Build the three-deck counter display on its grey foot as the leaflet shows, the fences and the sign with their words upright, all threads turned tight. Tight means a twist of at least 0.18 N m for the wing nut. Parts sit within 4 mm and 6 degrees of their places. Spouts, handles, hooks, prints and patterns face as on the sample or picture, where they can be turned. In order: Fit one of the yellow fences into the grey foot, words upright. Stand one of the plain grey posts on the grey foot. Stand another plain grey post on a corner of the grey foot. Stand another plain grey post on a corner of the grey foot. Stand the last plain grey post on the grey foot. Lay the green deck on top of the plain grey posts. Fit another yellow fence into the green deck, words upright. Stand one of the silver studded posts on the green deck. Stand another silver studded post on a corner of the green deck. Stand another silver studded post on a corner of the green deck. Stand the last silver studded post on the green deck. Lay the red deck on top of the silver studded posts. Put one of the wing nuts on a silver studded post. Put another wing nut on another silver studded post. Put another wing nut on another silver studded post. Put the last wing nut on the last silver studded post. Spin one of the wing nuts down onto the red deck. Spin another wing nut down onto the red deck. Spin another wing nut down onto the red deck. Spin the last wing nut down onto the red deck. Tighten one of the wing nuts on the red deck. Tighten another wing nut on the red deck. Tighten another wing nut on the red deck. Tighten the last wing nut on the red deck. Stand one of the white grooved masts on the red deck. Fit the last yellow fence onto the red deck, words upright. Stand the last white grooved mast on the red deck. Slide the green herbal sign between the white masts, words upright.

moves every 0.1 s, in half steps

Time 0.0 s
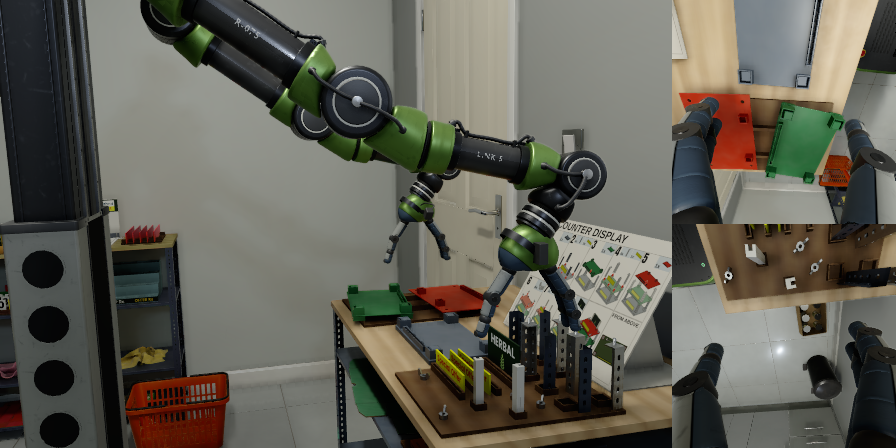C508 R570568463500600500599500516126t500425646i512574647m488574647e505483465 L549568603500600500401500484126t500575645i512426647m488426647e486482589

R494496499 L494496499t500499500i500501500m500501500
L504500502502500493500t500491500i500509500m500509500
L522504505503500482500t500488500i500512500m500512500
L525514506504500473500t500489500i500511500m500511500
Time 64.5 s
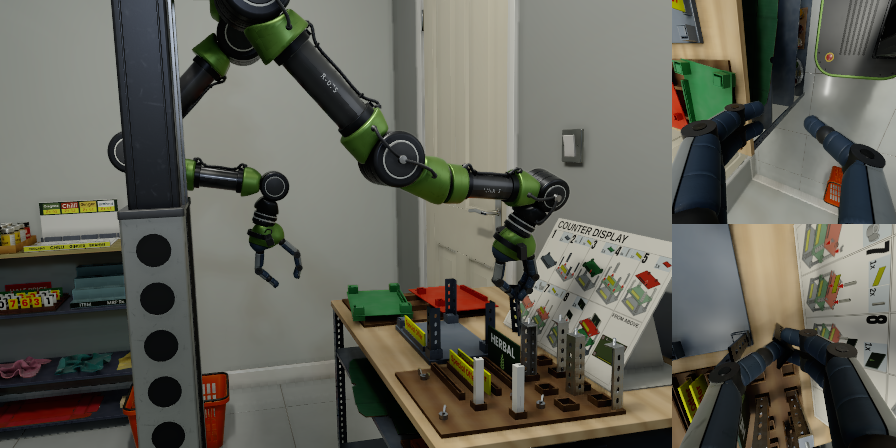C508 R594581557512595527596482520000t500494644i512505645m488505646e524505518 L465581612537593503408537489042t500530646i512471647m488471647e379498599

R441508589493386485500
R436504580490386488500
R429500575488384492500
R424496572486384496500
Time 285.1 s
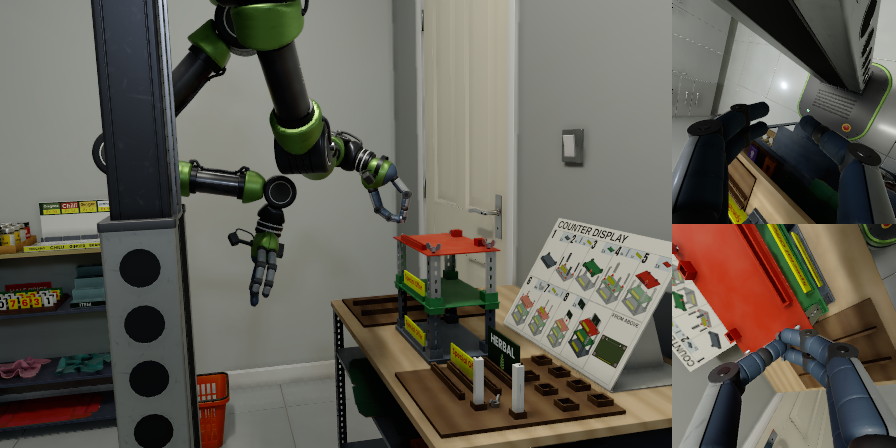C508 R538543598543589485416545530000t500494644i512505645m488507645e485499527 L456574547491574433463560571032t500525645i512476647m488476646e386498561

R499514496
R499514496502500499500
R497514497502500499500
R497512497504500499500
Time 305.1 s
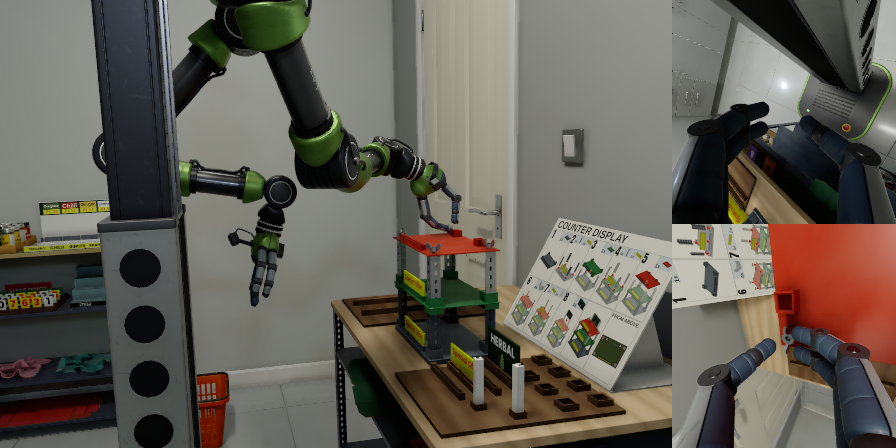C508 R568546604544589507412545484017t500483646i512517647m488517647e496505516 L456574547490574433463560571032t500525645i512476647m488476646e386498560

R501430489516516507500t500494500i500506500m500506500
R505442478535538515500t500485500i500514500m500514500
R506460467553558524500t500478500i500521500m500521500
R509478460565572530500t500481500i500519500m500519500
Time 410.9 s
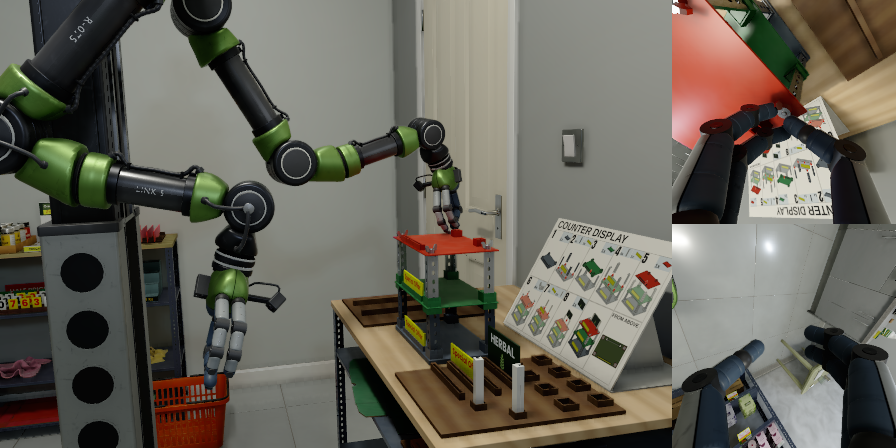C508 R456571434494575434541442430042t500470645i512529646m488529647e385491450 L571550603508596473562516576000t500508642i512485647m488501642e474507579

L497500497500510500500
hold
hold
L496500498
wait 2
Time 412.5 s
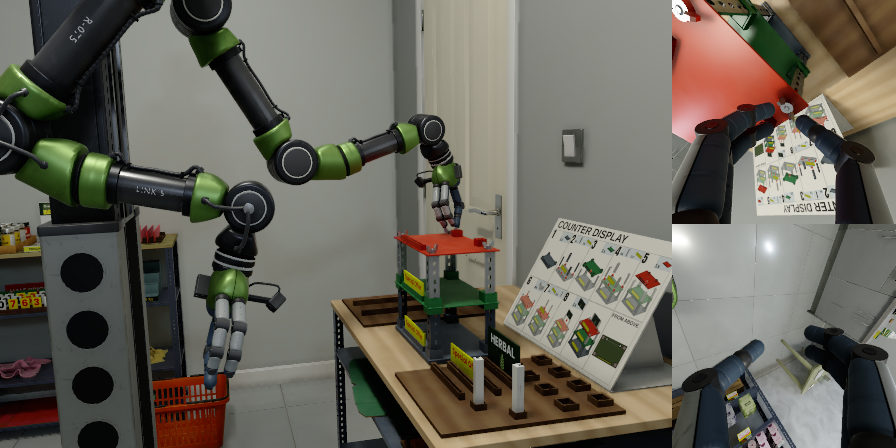C508 R456571434494575434541442430042t500470645i512529646m488529647e385491450 L571546603507596473565517574022t500521646i512482646m488482646e475507579

L444426491499452506500
L416442485499424506500
L395466484499402506500
L385486482501390502500
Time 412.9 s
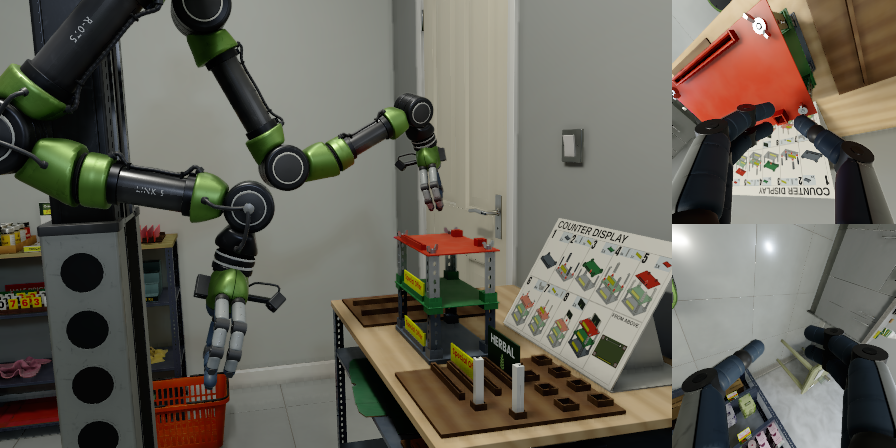C508 R456571434494575434541442430042t500470645i512529646m488529647e385491450 L559536602514596476533518592020t500519645i512482647m488482646e468510576

L388510482502392499500
L399536484502402496500
L423556487502426496500
L454562494502456499500
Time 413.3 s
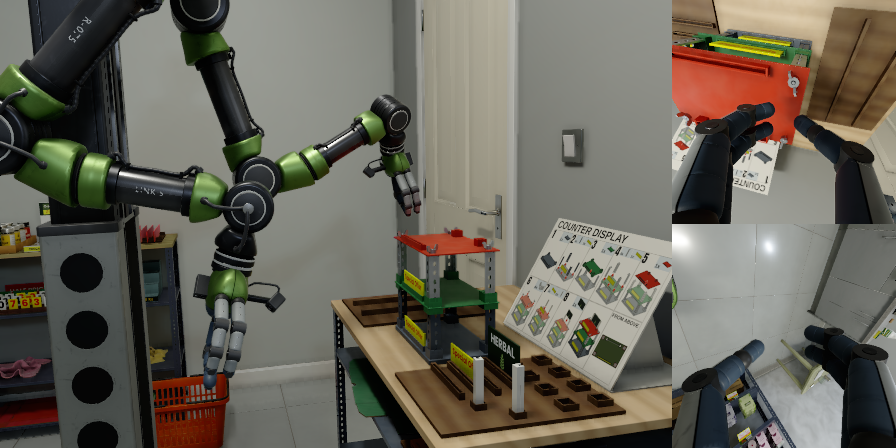C508 R456571434494575434541442430042t500470645i512529646m488529647e385491450 L543540599527596489478518596020t500519645i512482647m488482646e454516571

L480550498
L494530499
hold
hold
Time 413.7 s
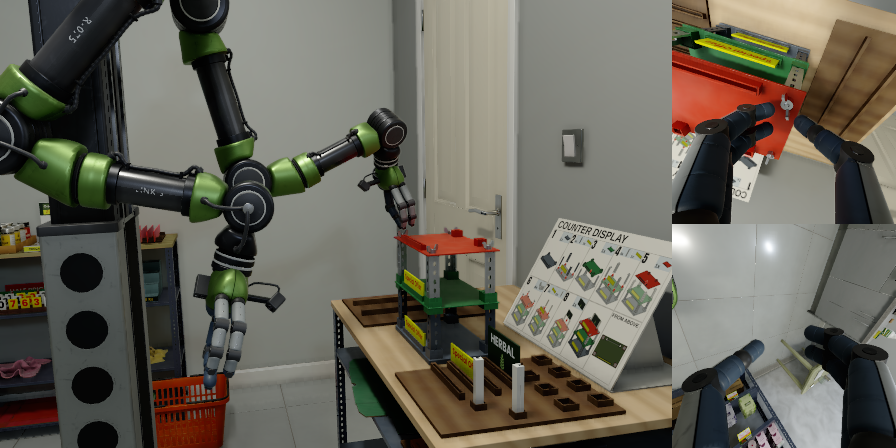C508 R456571434494575434541442430042t500470645i512529646m488529647e385491450 L540546599527596491470517594020t500519645i512482647m488482646e450517570

L499500498500500500500
hold
L497498500
L497500500
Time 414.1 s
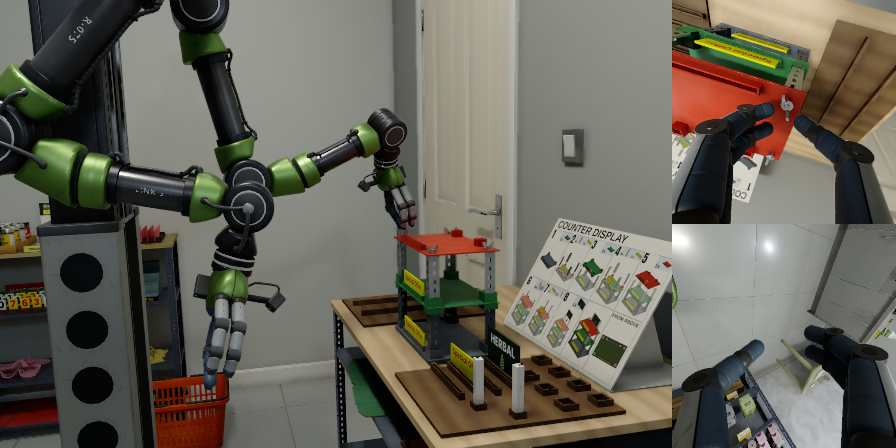C508 R456571434494575434541442430042t500470645i512529646m488529647e385491450 L540546599527596491470517594020t500519645i512482647m488482646e450517570

L499508498
L500516497500498500500
L500518497
L500512500
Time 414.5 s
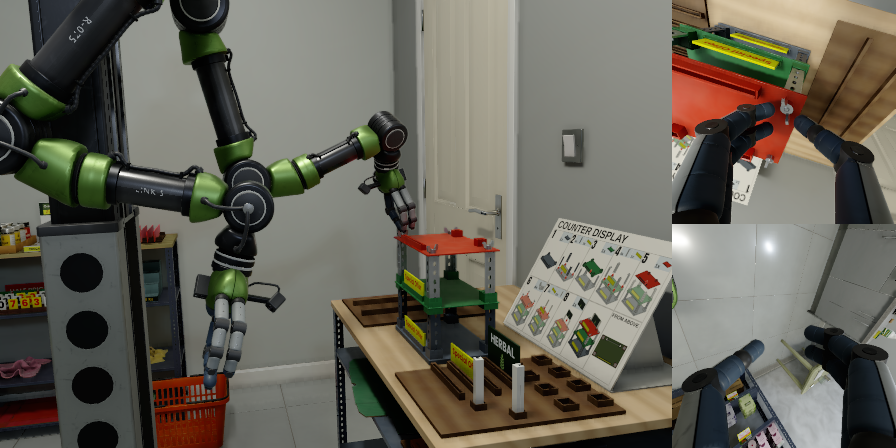C508 R456571434494575434541442430042t500470645i512529646m488529647e385491450 L540548599527596491469517594020t500519645i512482647m488482646e450517569

L500508500
hold
L499504498
hold
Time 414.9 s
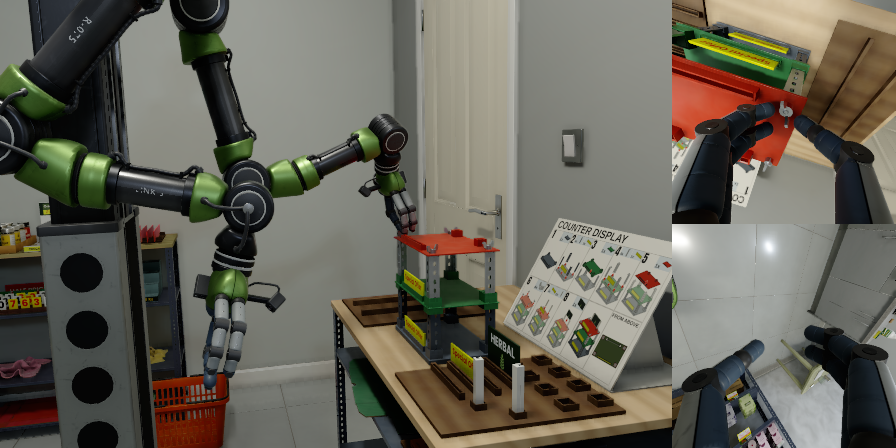C508 R456571434494575434541442430042t500470645i512529646m488529647e385491450 L540550599527596491469517594020t500519645i512482647m488482646e450517569

L497500500
hold
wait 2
L500500500500502500500t500496500i500505500m500505500
L500500500500506500500
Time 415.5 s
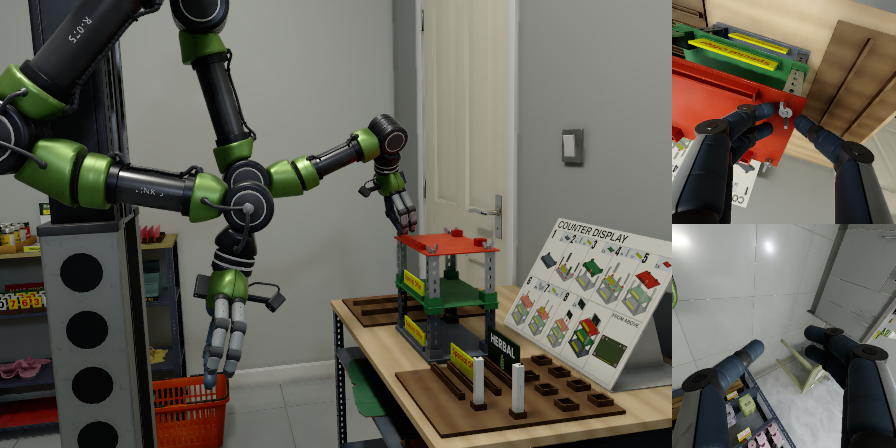C508 R456571434494575434541442430042t500470645i512529646m488529647e385491450 L540550599527596491469517594019t500519645i512483647m488482646e450517569

L500498500500508500500t500496500i500505500
L499498498500512500500t500496500i500505500m500505500
L499498498500518500500t500496500i500505500m500505500
L499500498500522500500t500496500i500505500
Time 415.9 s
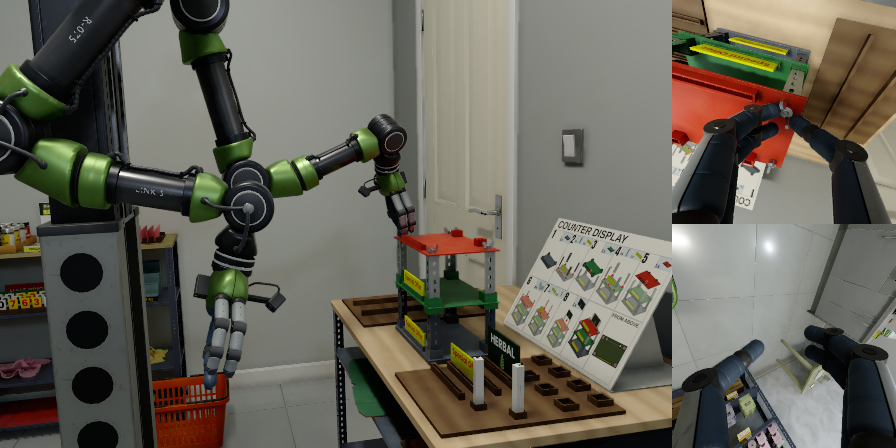C508 R456571434494575434541442430042t500470645i512529646m488529647e385491450 L541550599526596489476517595008t500513645i512489647m488488647e449517570

L499500498500526500500t500496500i500505500m500505500
L500500500500528500500t500501500i500500499m500505500
L500500500500530500500t500501500i500500499m500505500
L500500500500530500500t500494497i500507497m500503498
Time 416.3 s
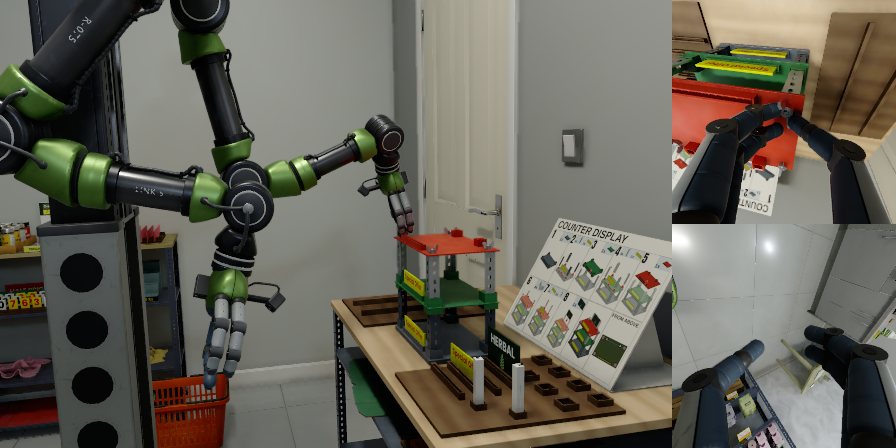C508 R456571434494575434541442430042t500470645i512529646m488529647e385491450 L541550599524596485491517598005t500513646i512488647m488494647e448517570

L499500498500530500500t500483493i500516494m500509495
L499498498502530499500t500474486i500524489m500516490
L499498498502530499500t500474485i500525488m500516491
L499498498502530499500
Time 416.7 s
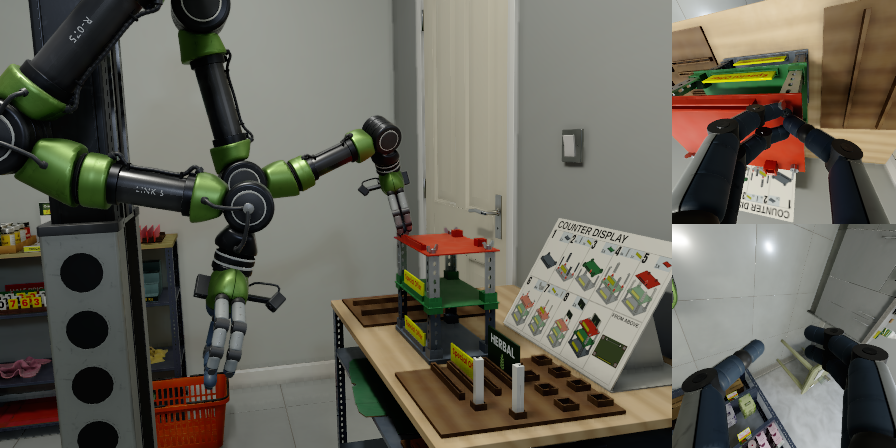C508 R456571434494575434541442430042t500470645i512529646m488529647e385491450 L540550599521596482508517598000t500508644i512490647m488500642e447517570

L499498498500530500500t500478487i500525487m500511495
L499498498500532500500
L499498498500532500500m500510495
L499500498500532500500
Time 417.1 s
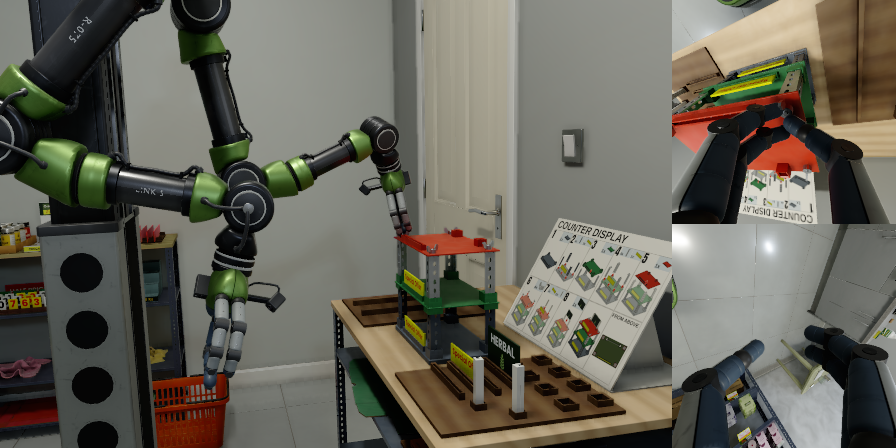C508 R456571434494575434541442430042t500470645i512529646m488529647e385491450 L540550599518596479523517596000t500508644i512490647m488501642e447517570

L499500498500530500500
L499500498500530500500
L500500497500530500500
L500500497500530500500
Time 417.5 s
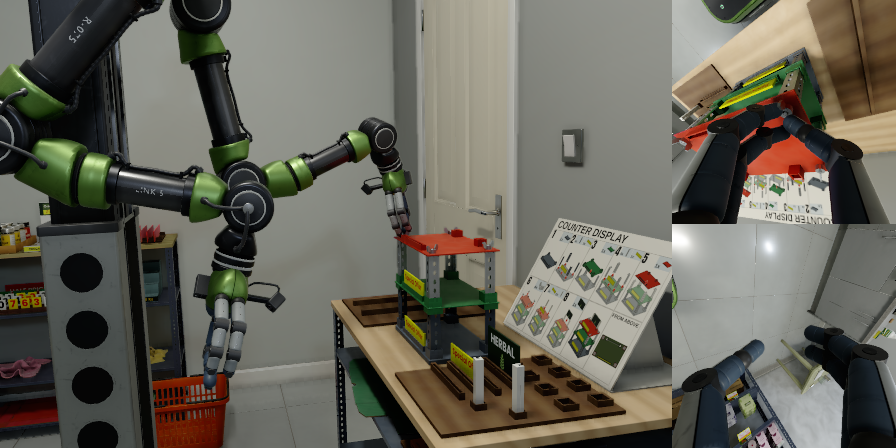C508 R456571434494575434541442430042t500470645i512529646m488529647e385491450 L540550598514596476541516590000t500508644i512490647m488501642e447517570

L499500498498526501500
L499500498498520501500
L499500498500514500500i500526485
L499500498500512500500
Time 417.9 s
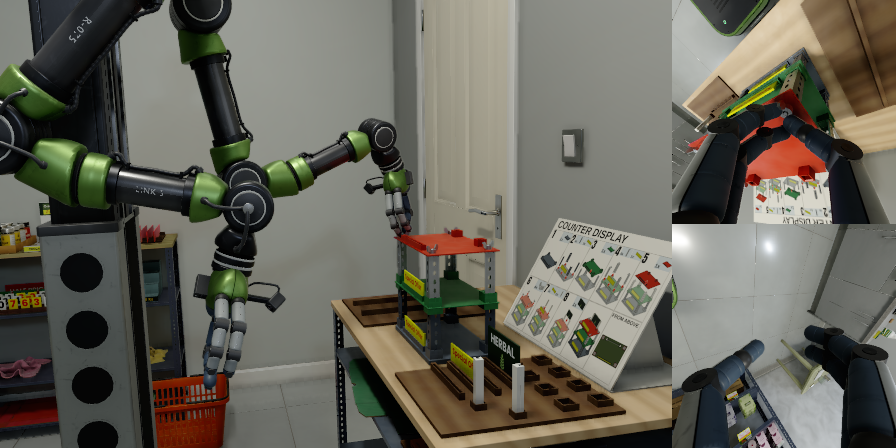C508 R456571434494575434541442430042t500470645i512529646m488529647e385491450 L540550598511596474551517584000t500508644i512490647m488501642e447517571

L499500498500512500500
L499500498500512500500
L499500498500512500500
L499500498500512500500
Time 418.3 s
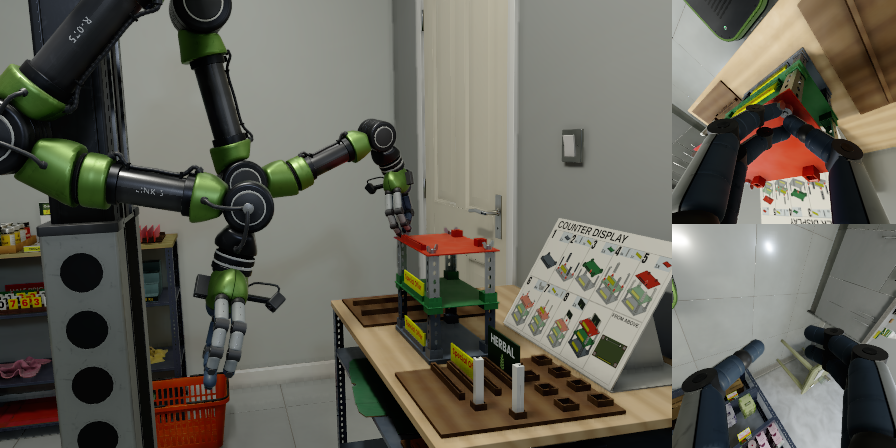C508 R456571434494575434541442430042t500470645i512529646m488529647e385491450 L540550598510596474556517581000t500508644i512490647m488501642e447517571

L499500498500512500500
L499500498500512500500
L499500498500512500500
L499500498500512500500t500478488i500528485m500508496
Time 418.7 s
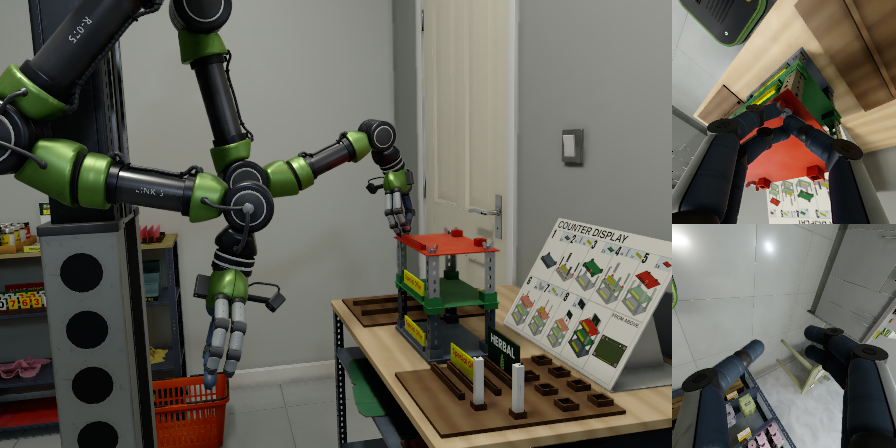C508 R456571434494575434541442430042t500470645i512529646m488529647e385491450 L540550598508596473561516578000t500508644i512489647m488501642e447517571

L497500497500512500500
L497500497500512500500
L499500498498512501500
L499500498498512501500
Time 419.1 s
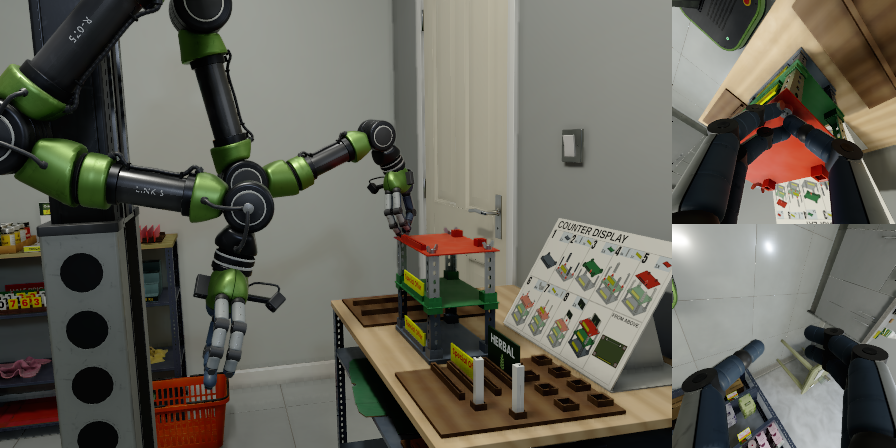C508 R456571434494575434541442430042t500470645i512529646m488529647e385491450 L540550598507596473565516574000t500508644i512489647m488501642e447517571

L497500497500512500500
L497500497500514500500
L497500497500514500500i500529483
L499500498500514500500
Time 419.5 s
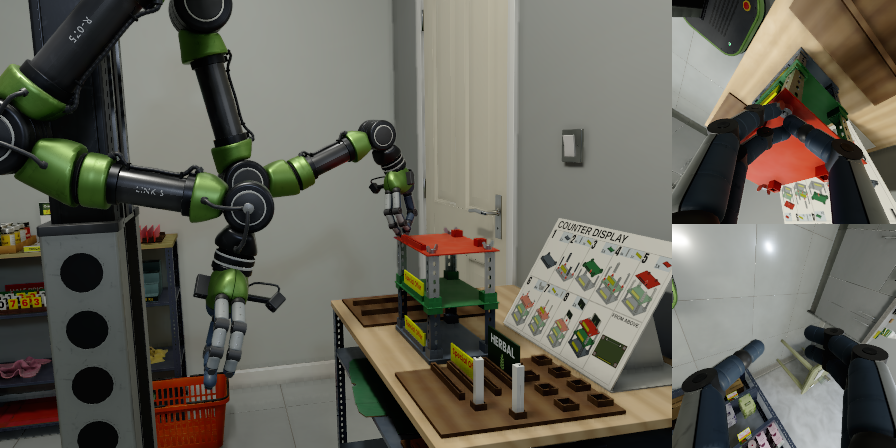C508 R456571434494575434541442430042t500470645i512529646m488529647e385491450 L540550598505596472569517570000t500508644i512489647m488501642e448517572

L499500498500512500500
L497500497500512500500
L497500497500512500500
L497500497500512500500
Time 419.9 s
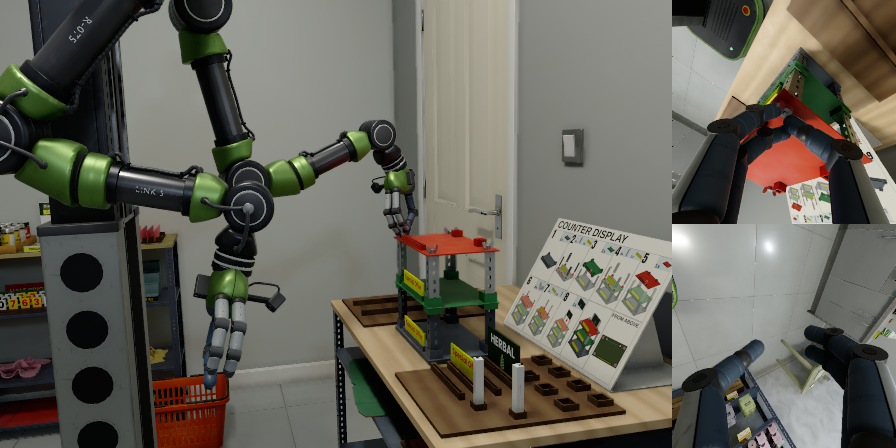C508 R456571434494575434541442430042t500470645i512529646m488529647e385491450 L540550598503596472573516566000t500508644i512489647m488501642e448517572

hold
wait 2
Lt500484492i500523488m500505498
Lt500494498i500508497m500502500
Lt500501500i500499500m500499500
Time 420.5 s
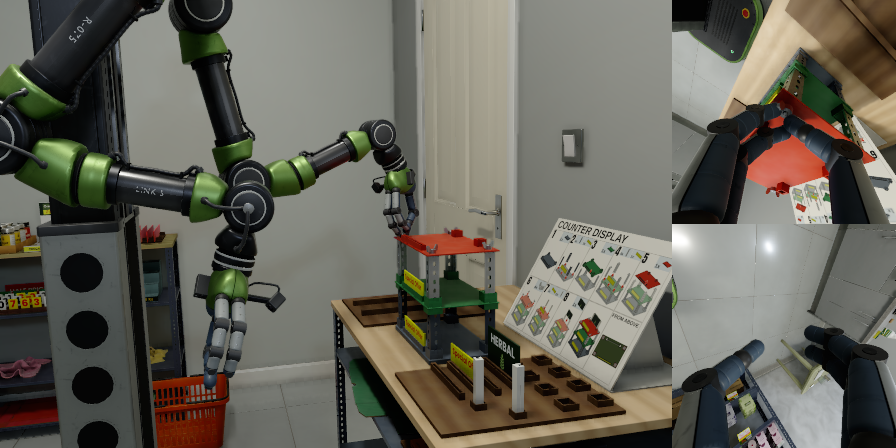C508 R456571434494575434541442430042t500470645i512529646m488529647e385491450 L540550598503596472575516564000t500508644i512489648m488501643e448517572

Lt500502500i500498500m500497500
Lt500503500i500497500m500496500
Lt500503500i500497500m500495501
L500500497t500507501i500495499m500487503
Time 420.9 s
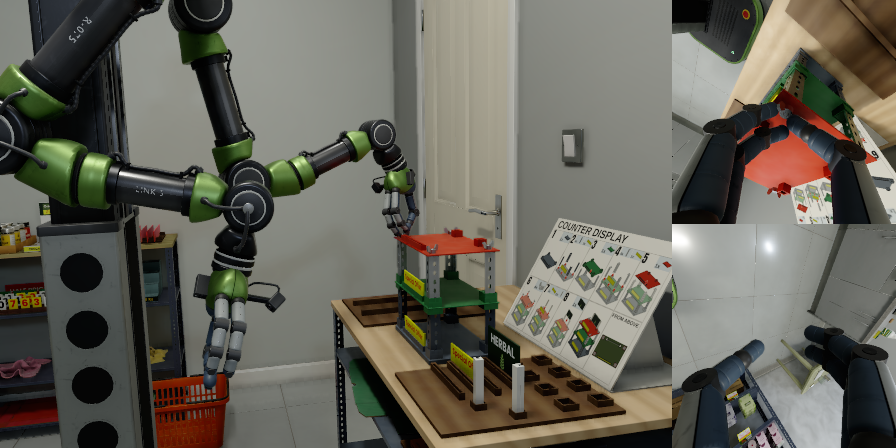C508 R456571434494575434541441430042t500470645i512529646m488529647e385491450 L540550598502596472575516564003t500512644i512486648m488498643e448517572

Lt500509501i500497499m500487503
Lt500509501m500489503
Lt500503501m500494502
R503500500t500504500i500496500m500496500 L498496501t500498500m500497501
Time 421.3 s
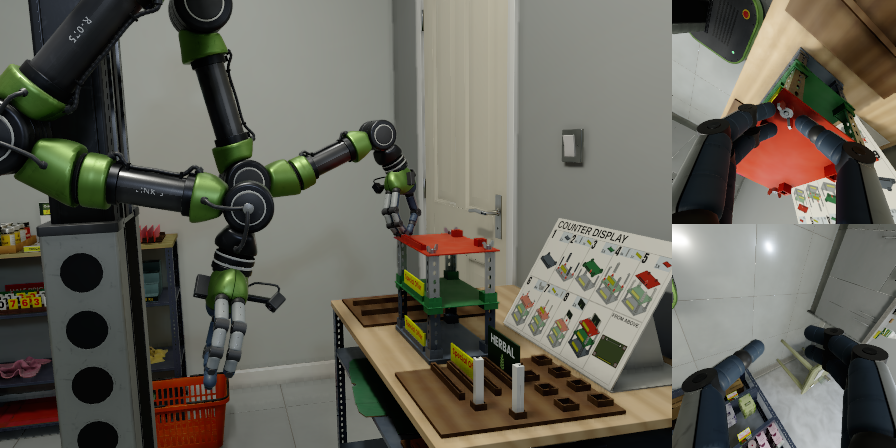C508 R456571434494575434541442430042t500470645i512529646m488529647e385491450 L540550598502596472576517563019t500521645i512483647m488486646e448517572

R518502506503500497500i500495500m500495500 L497478500t500497500i500501499
R541502516506500495500t500504500m500495500 L493460498m500499500
R575504529511500494500t500504500i500495500m500495500 L472450481498492501500m500499500
R605506541514500492500t500501500i500499500m500499500 L443456464498484504500
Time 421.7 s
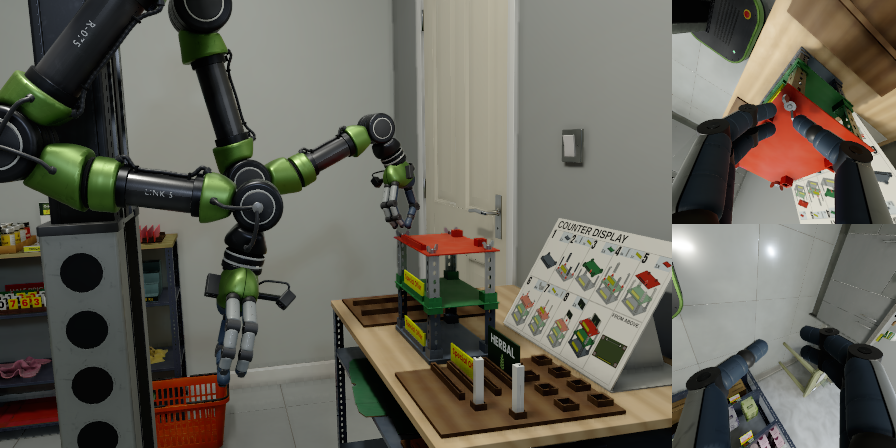C508 R462571436495577436540443428032t500475645i512524646m488524647e389495449 L539545597503596472575516564017t500518645i512484646m488484646e449517572

R628508554515498490500t500507498i500495499m500494499 L407478442496474508500
R640508559517498489500t500502500i500498500m500498500 L381502426495466509500
R645506563518498491500t500506499i500495499m500495499 L365522419494464512500
R647504561519500492500t500499501i500500501m500500501 L359530418492462512500
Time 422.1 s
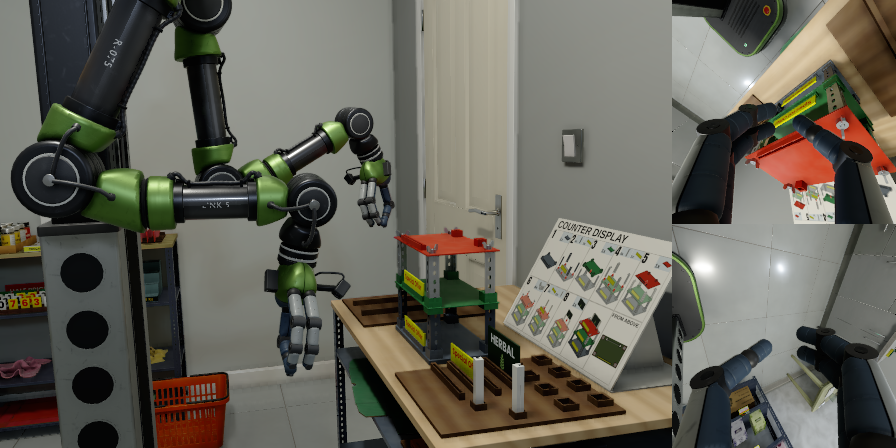C508 R485573446500582443537447424025t500479645i512521646m488520646e407507449 L522544586503595470562521576017t500518645i512484646m488484646e432519566

R649502560521502494500t500504499i500496499m500496499 L359536421490464513500
R651500560523504497500t500498501i500501501m500501501 L362538424487464516500
R653500559526506497500m500501500 L361540427482464519500
R653498556528506500500 L358540429479462522500
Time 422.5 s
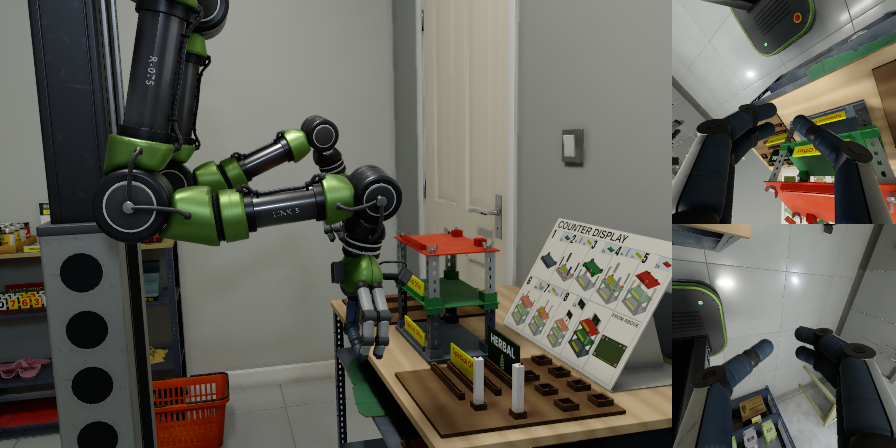C508 R510573456501589454535456417023t500479645i512520646m488520646e431516454 L498550573502594465542531585017t500518645i512484646m488484646e408516560

R654498553530506499500 L357540431476460524500
R654496551533506499500 L355540432474458526500
R653496549536506500500 L355540432473458530500
R653498549536506500500 L355538432474458534500
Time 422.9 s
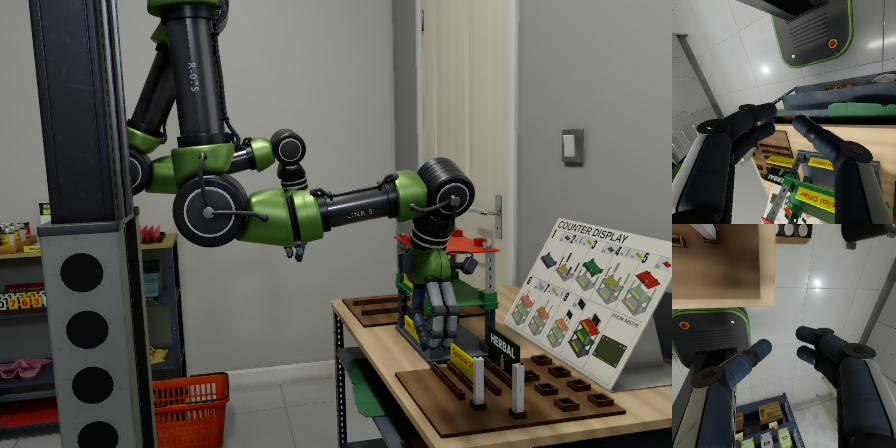C508 R537573465500596471531472409025t500478645i512521647m488521646e457519457 L474557561499588452515548587017t500518645i512484646m488484646e387507557

R653500549537506498500 L355536435476458537500
R650508549537508498500 L355536435477458539500
R634522546534508498500 L362534437480460539500
R610538537529508497500 L371530442482464538500
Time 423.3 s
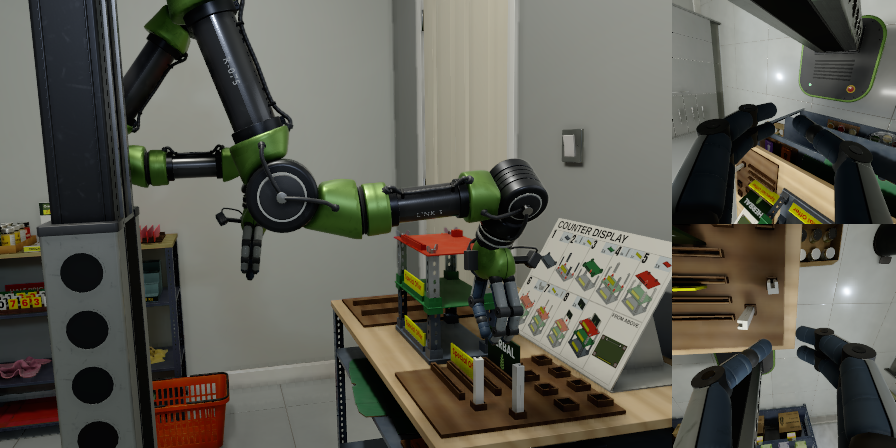C508 R562575474499600491527492404025t500478645i512521647m488521646e482514458 L449563550495580440483559579017t500518645i512484646m488484646e371496555

R568550524519506498500 L397522455487472531500
R533552512 L424514466490480523500
R508538504 L455508480
hold
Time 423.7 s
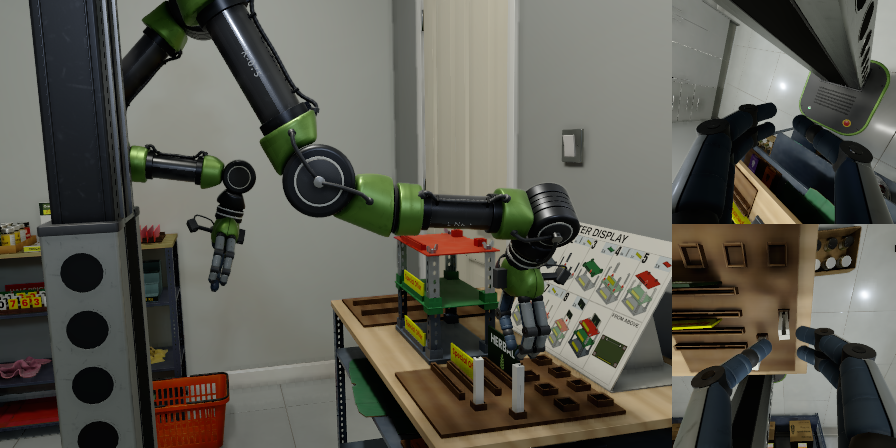C508 R572583477499600500525500403025t500478645i512521647m488521646e492509458 L435566543492575434463559572017t500518645i512484646m488484646e364490556

hold
hold
hold
hold
hold
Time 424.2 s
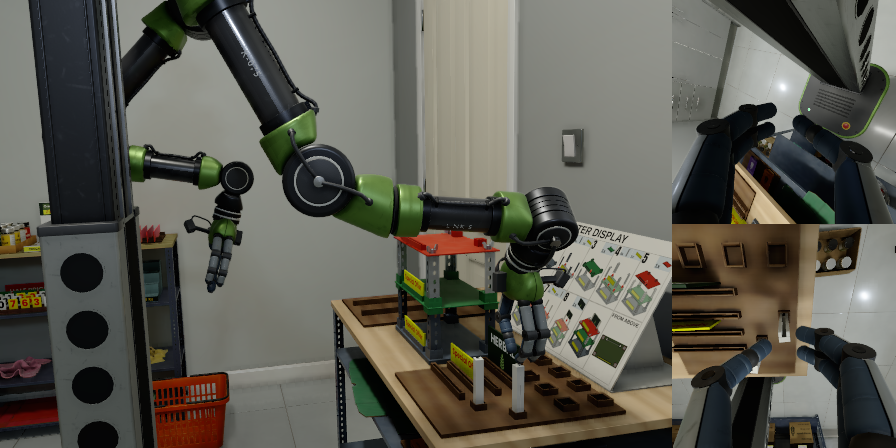C508 R572584477500600500525500403025t500478645i512521647m488521646e492510458 L434566543491574434462559571017t500518645i512484646m488484646e364489556

hold
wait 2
R497508500502498499500
R497518500
R497528500
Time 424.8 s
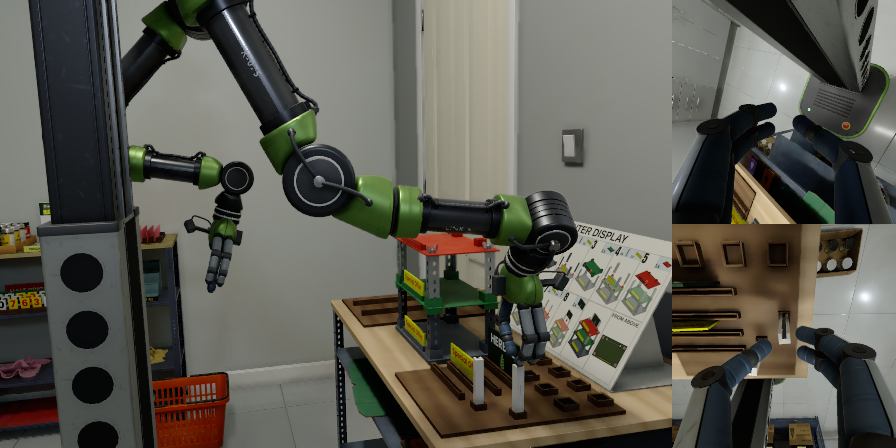C508 R571586477500600500526500403025t500478645i512521647m488521646e492510458 L434566543491574434463559571017t500518645i512484646m488484646e364489556

R497534500t500504500i500495500m500496500
R497538500t500505500
R497538500i500494500m500495500
R497526500t500505500i500494500m500495500
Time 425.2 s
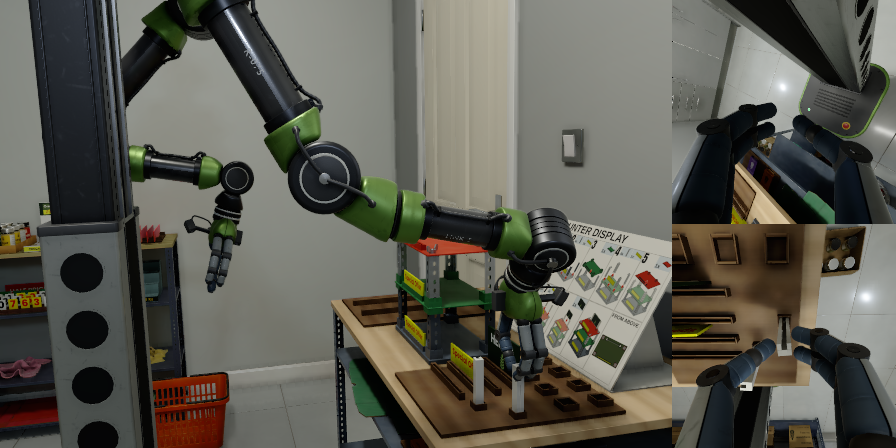C508 R571592477500600500526500403016t500483645i512516647m488517646e494509458 L434566543491574434463559571017t500518645i512484646m488484646e364489556

Rt500505500i500494500m500495500
Rt500505500i500494500m500495500
Rt500499500i500499500m500495500
Rt500499500m500495500
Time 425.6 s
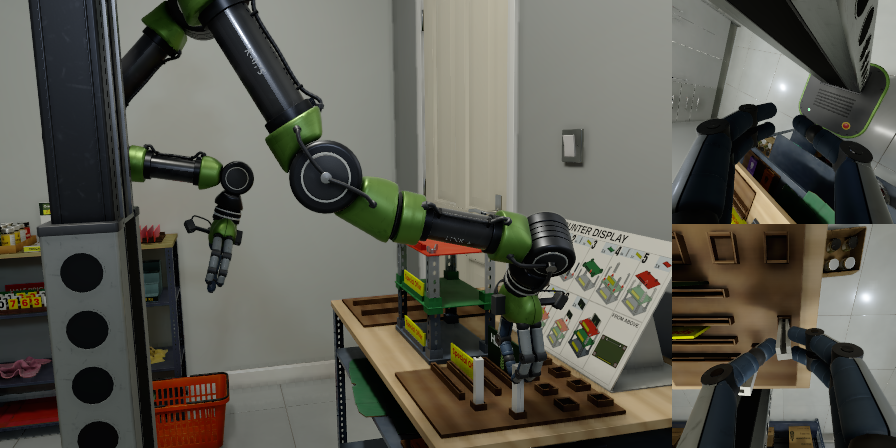C508 R571593477500600500526500403010t500485646i512512647m488512647e494508458 L434566543491574434463559571017t500518645i512484646m488484646e364489556

Rt500504498i500496498m500499499
Rt500509497i500493498m500498499
Rt500511496i500493497m500497498
R500488500t500509497m500495498
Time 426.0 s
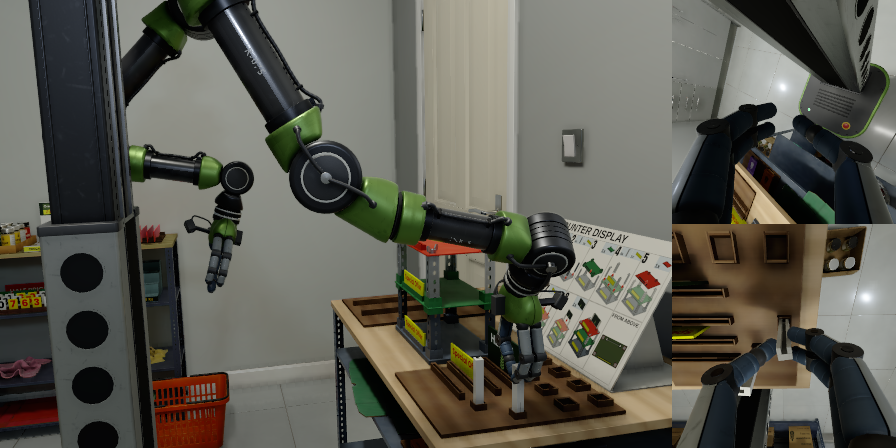C508 R571593477500600500526500403008t500487645i512512647m488512647e494508458 L434566543491574434463559571017t500518645i512484646m488484646e364489556

R500470500i500492497
R499450506500490497500
R501432514498474494500
R507426531497448490500i500491497m500495498
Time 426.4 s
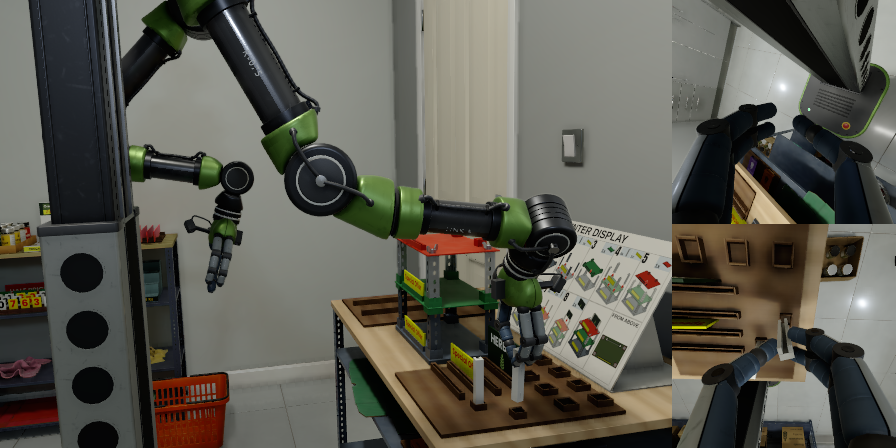C508 R572585479502600500534499406007t500488645i512512647m488510646e492509458 L434566543491574434463559571017t500518645i512484646m488484646e364489556

R512426547495424484500t500508497
R519434565495406478500t500506498m500497499
R525440575493398472500m500498499 L500502500
R529444584492394468500
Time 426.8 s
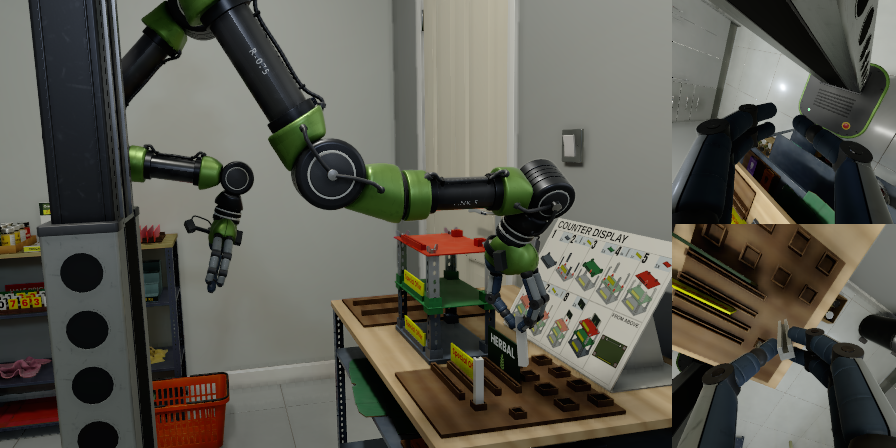C508 R576574489516599501576488436006t500488645i512512647m488510646e495508463 L434566543491574434462559571017t500518645i512484646m488484646e364489556

R530448589492394465500
R533448592493396462500t500507497i500490496m500497499
R533448592491396461500t500508497i500489496m500496499
R530446591487396462500t500507497i500490496m500497499
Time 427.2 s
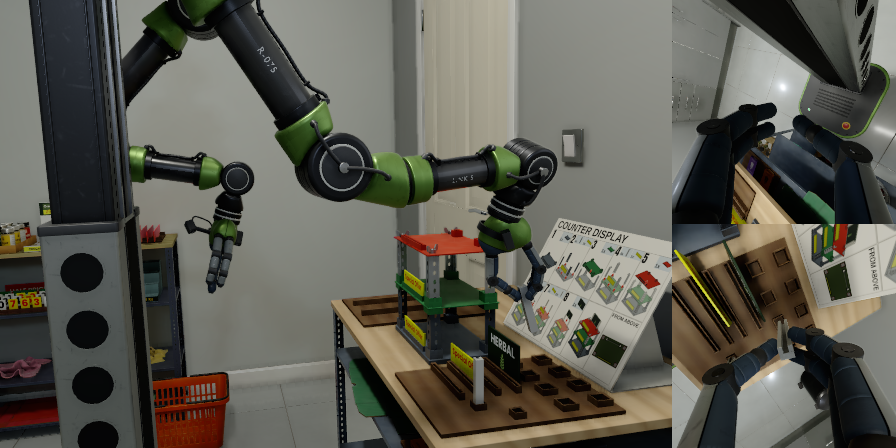C508 R582565505534593512594467492006t500488645i512512647m488509646e497506470 L434566543491574434463559571017t500518645i512484646m488484646e364490557

R529442590484396464500m500498499
R523436589481396467500
R518430589478394469500t500506498
R510422589476394473500
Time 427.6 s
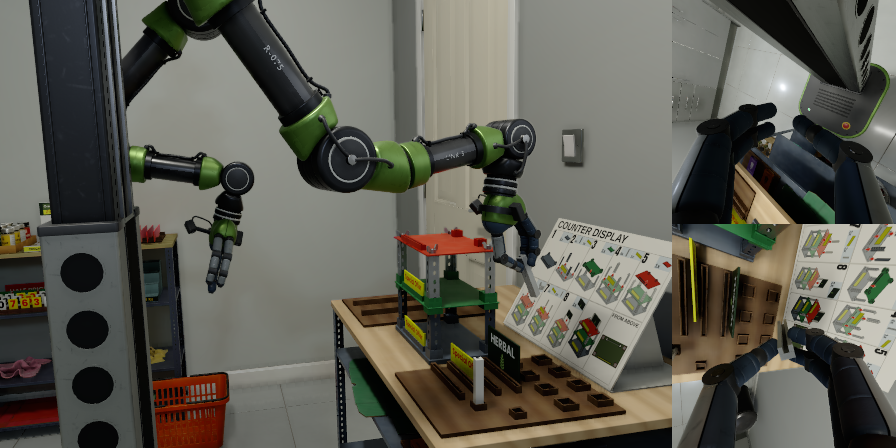C508 R587555520540588525572453550006t500488645i512512647m488510646e499503478 L434566543491574434463559571017t500518645i512484646m488484646e364490557

R503414590472394479500
R496406593469394484500
R487400595467394488500t500508497i500489496m500497499
R479398599464394493500t500509496i500488495m500496498
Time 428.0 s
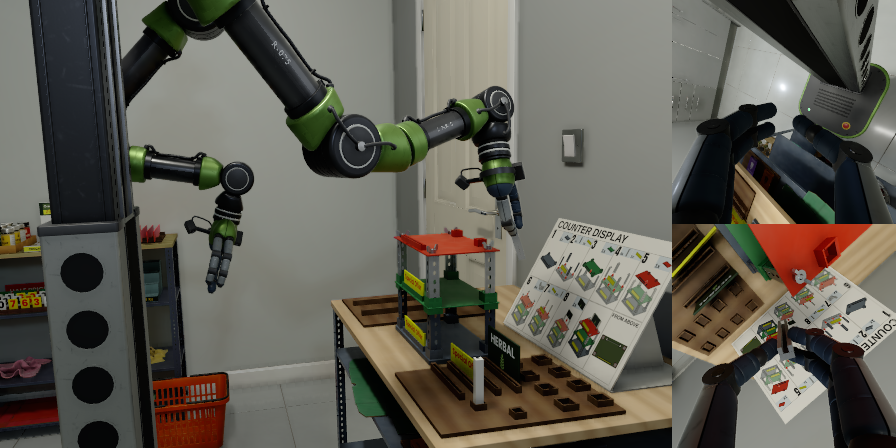C508 R586539536531590531523461589006t500488645i512512647m488509645e501499487 L434566543491574434463559571017t500518645i512484646m488484646e364490557

R472398605462396500500
R464404611460396504500m500496499
R458414616461396509500m500497499
R458430616463394509500
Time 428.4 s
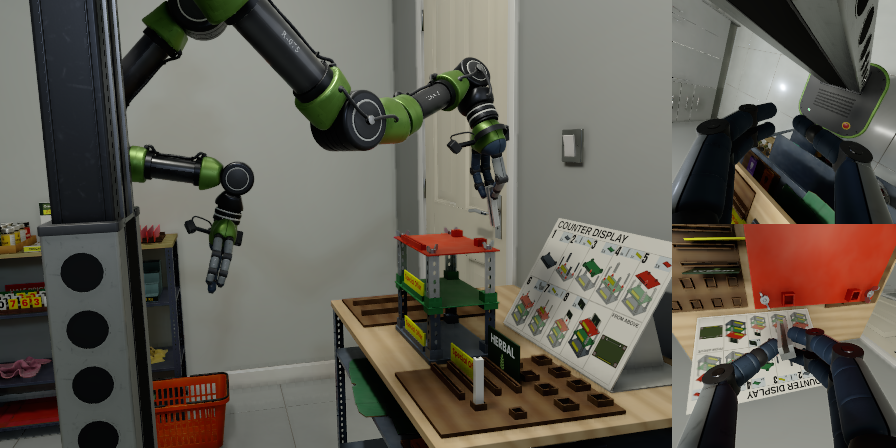C508 R580524555511597523466482592005t500489645i512512647m488509645e505488502 L434566543491574434463559571017t500518645i512484646m488484646e364489557

R460448612469394507500
R466466607477392503500
R470480604482390499500 L497498497
R475492600485388497500
